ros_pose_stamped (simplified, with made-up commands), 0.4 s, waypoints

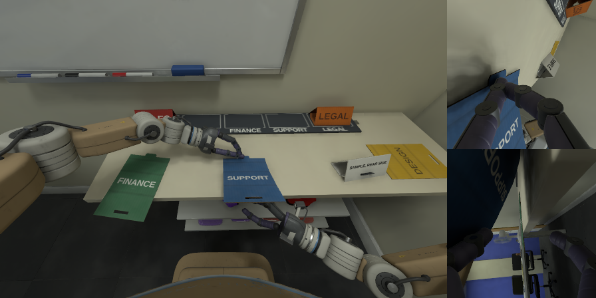R 288 -71 776, 52 85 -7, -12 -1 -99, 65, tips 0 -41 146, 0 41 147. L 474 -61 800, 1 -92 -40, 35 -37 86, 0, tips 0 -15 142, 0 -25 158. Base. Head 0 50. Camera 110 -1 1239, 64 0 -77, 0 -100 0
right_pose: {position: {x: 0.2876, y: -0.0713, z: 0.7762}, orientation: {x: -0.692, y: 0.234, z: -0.154, w: 0.665}}
right_gripper: {position: 0.0654}
right_thumb: {thumb_x: 0.0000, thumb_y: -0.0413, thumb_z: 0.1463}
right_index: {index_x: 0.0000, index_y: 0.0407, index_z: 0.1466}
left_pose: {position: {x: 0.4737, y: -0.0610, z: 0.8004}, orientation: {x: 0.822, y: 0.150, z: -0.092, w: 0.542}}
left_gripper: {position: 0.0000}
left_thumb: {thumb_x: 0.0000, thumb_y: -0.0150, thumb_z: 0.1419}
left_index: {index_x: 0.0000, index_y: -0.0247, index_z: 0.1578}
base: {forward: 0.0000, left: 0.0000, turn_left: 0.000}
head: {pan: -0.002, tilt: 0.874}

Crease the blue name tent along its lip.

right_pose: {position: {x: 0.3377, y: -0.0708, z: 0.8504}, orientation: {x: -0.702, y: 0.288, z: -0.094, w: 0.644}}
right_gripper: {position: 0.0657}
right_thumb: {thumb_x: 0.0000, thumb_y: -0.0411, thumb_z: 0.1460}
right_index: {index_x: 0.0000, index_y: 0.0403, index_z: 0.1467}
left_pose: {position: {x: 0.4738, y: -0.0599, z: 0.7941}, orientation: {x: 0.825, y: 0.152, z: -0.090, w: 0.537}}
left_gripper: {position: 0.0003}
left_thumb: {thumb_x: 0.0000, thumb_y: -0.0340, thumb_z: 0.1253}
left_index: {index_x: 0.0000, index_y: -0.0169, index_z: 0.1569}
head: {pan: -0.003, tilt: 0.874}
